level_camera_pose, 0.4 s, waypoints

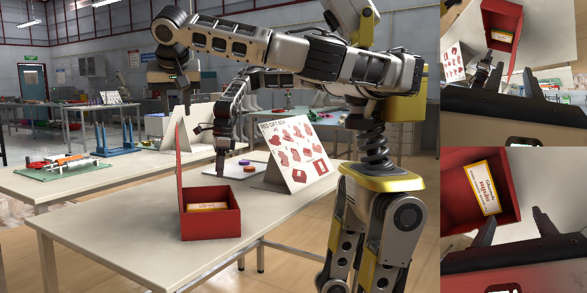R -13 298 1186, -11 99 -1, -7 0 100, 68. L -103 61 842, -5 82 57, -100 0 -8, 37. Base. Camera 432, -1 18 98, 100 3 0
R497575547489599499493500600068 L474515461495582557400500492037 B500500500

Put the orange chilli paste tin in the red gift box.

R497575586491600501538502593072 L474515460
